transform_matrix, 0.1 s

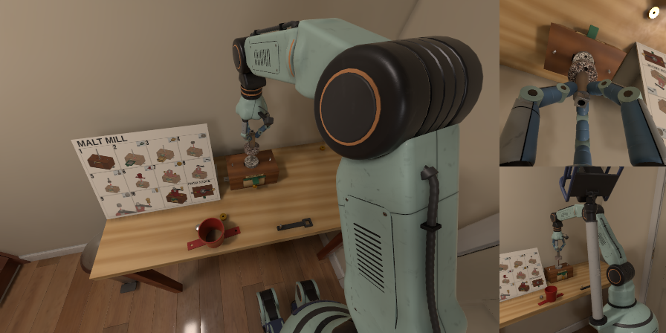R 527 97 1036, 1 -1 -100, 17 99 -1, 16, tips 0 -17 144, 13 7 144, -14 7 144. Base. Camera 51 196 1457, 62 -12 -77, -19 -98 0
matrix: -0.985 0.170 0.010 0.527 0.170 0.985 -0.014 0.097 -0.013 -0.012 -1.000 1.036; gripper: 0.016; thumb: 0.000 -0.017 0.144; index: 0.013 0.007 0.144; middle: -0.014 0.007 0.144
base: 0.000 0.000 0.000

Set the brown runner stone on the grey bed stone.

matrix: -0.985 0.170 0.012 0.527 0.170 0.985 -0.014 0.097 -0.014 -0.011 -1.000 1.008; gripper: 0.001; thumb: 0.000 -0.003 0.136; index: -0.008 -0.003 0.131; middle: 0.008 -0.004 0.130
